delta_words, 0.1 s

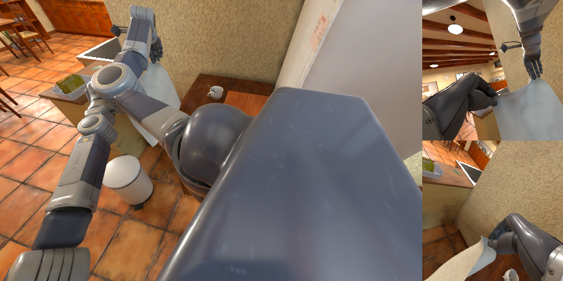R -275 321 765, -5 99 16, -28 -17 95, 0, tips 13 43 124, 17 56 125, 3 53 125, -12 48 122, -27 50 109. L -344 321 510, -7 56 83, 45 76 -47, 0, tips 11 -42 125, 22 -52 126, 4 -53 128, -12 -47 122, -28 -48 110. Camera 619, 0 76 64, 100 0 0

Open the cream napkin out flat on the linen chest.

R left 12 up 6 near 2 tipaway 0t506530485i504482493m502491496r500500500l500500500 L left 12 up 7 near 2 tipaway 0t509459479i497520490m501516492r500500500l500499500
